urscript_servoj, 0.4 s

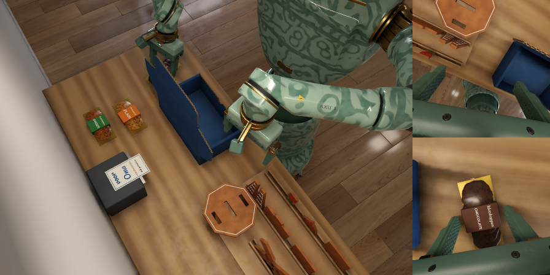R joints 99 65 -103 126 -134 86 -146, 446 -273 875, 21 3 -98, 9 -100 -1, 71. L joints 123 27 -103 85 145 -109 91, 543 135 1055, 0 0 -100, 0 -100 0, 110. Torso joints 269. Base. Camera 885 296 1793, -34 -29 -89, -69 72 3
servoj([1.7358, 1.1328, -1.7945, 2.1921, -2.3326, 1.4981, -2.5484]) # right
rq_move(90) # right
servoj([2.1502, 0.4702, -1.7940, 1.4787, 2.5361, -1.9041, 1.5817]) # left
rq_move(0) # left
set_torso([0.269])
set_base([0.000, 0.000, 0.0000])

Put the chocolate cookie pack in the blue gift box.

servoj([1.7213, 1.1289, -1.7982, 2.1840, -2.3426, 1.4822, -2.5403]) # right
servoj([2.1496, 0.4698, -1.7941, 1.4778, 2.5363, -1.9043, 1.5813]) # left
set_base([0.000, 0.000, 0.0002])
